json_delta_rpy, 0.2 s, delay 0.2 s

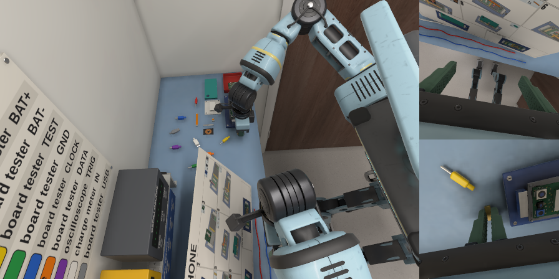R 470 -332 16, 0 0 -100, -4 -100 0, 9. L 461 77 217, 0 0 -100, 0 -100 0, 110. Base. Camera 555 204 796, 5 -55 -83, -99 5 -9

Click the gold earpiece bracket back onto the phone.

{"right": {"position": {"x": 0.0, "y": -5.9, "z": 18.1}, "grip": 0.00}}
